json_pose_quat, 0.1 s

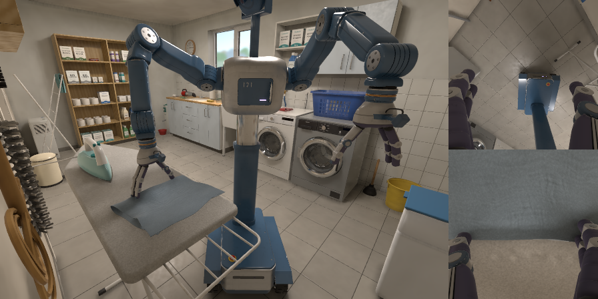R 483 -397 911, 6 7 -100, 83 -56 1, 126, tips 0 -82 143, 12 81 144, -12 81 144. L 658 223 1090, 0 0 -100, 0 -100 0, 126, tips 0 75 145, 12 -74 147, -12 -74 147. Camera 1152 -136 1296, -94 -1 -34, -1 100 0
{"right": {"position": [0.483, -0.397, 0.911], "rotation": [0.017, -0.882, -0.470, -0.041], "gripper": 0.126, "thumb": [0.000, -0.082, 0.143], "index": [0.012, 0.081, 0.144], "middle": [-0.012, 0.081, 0.144]}, "left": {"position": [0.658, 0.223, 1.090], "rotation": [0.001, -1.000, 0.000, 0.001], "gripper": 0.126, "thumb": [0.000, 0.075, 0.145], "index": [0.012, -0.074, 0.147], "middle": [-0.012, -0.074, 0.147]}}

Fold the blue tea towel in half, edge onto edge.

{"right": {"position": [0.484, -0.397, 0.894], "rotation": [0.014, -0.883, -0.468, -0.037]}, "left": {"position": [0.659, 0.225, 1.089], "rotation": [0.000, -1.000, 0.000, 0.001]}}
